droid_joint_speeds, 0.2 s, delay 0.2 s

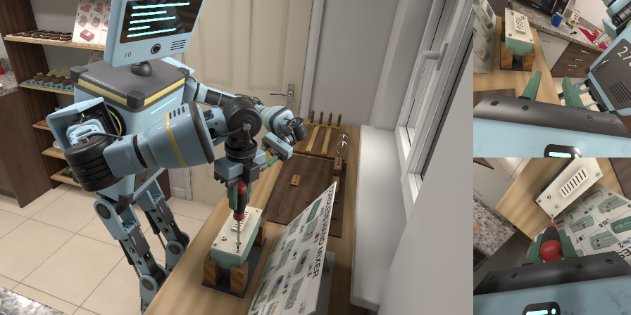R joints 124 48 -90 78 99 -106 -120, 531 -349 303, 0 0 -100, 48 88 0, 29. L joints 84 26 -67 72 -45 81 -66, 477 24 184, -46 -81 -36, -88 40 24, 42. Torso joints 484. Base. Camera 714 -910 760, -28 82 -50, 94 33 2

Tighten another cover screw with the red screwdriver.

[-0.04, 0.02, -0.01, 0.03, -0.02, 0.04, -0.03, 1.00, 0.00, 0.00, 0.00, -0.01, 0.00, 0.00, 0.00, 0.62, 0.000, 0.000, 0.000, 0.00]
